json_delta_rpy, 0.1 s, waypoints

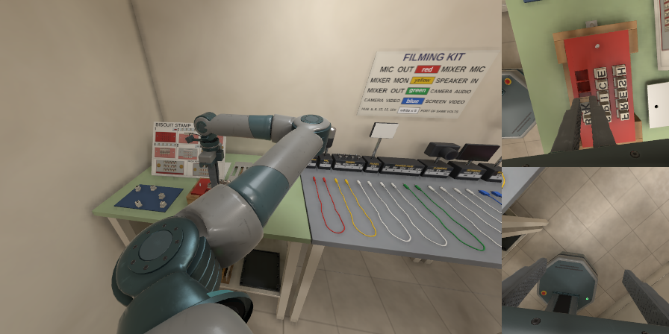R 514 -95 257, 0 0 -100, 0 -100 0, 128. L 258 651 100, 0 0 -100, 63 78 0, 15. Base. Head 60 31. Camera 100 79 527, 43 74 -51, 86 -50 0

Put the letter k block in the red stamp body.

{"right": {"position": {"x": 0.0, "y": -0.1, "z": -0.1}, "rotation": {"roll": 0.1, "pitch": 0.0, "yaw": 0.0}}, "left": {"position": {"x": 0.0, "y": 0.7, "z": -25.9}, "rotation": {"roll": 0.1, "pitch": 0.1, "yaw": -0.2}, "grip": 0.00}, "head": {"pan": -0.6, "tilt": 0.2}}
